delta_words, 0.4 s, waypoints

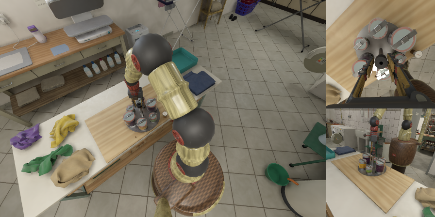R -181 816 528, 0 100 0, 100 0 6, 44. Camera 1007, 0 85 52, 100 0 0

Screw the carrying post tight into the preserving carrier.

R down 1 away 1 cw 44 close 16
